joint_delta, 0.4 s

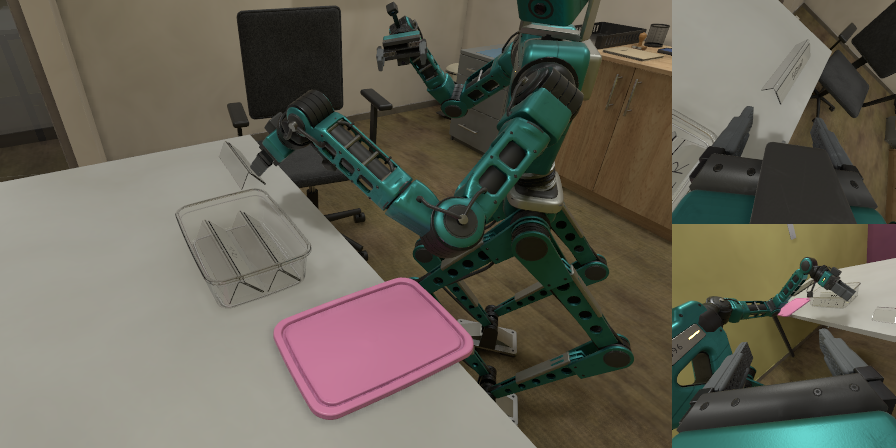R joints 38 27 -13 116 -66 81 -25, 363 -54 220, -18 97 -15, 97 15 -18, 94. L joints 35 53 -10 99 79 -75 1, 548 318 106, 59 -47 -65, -39 -88 29, 84. Torso joints 19. Camera 162 1083 498, 26 -79 -55, -95 -31 -1

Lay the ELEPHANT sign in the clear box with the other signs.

R500500500500501500500500 L728368324297419407362500
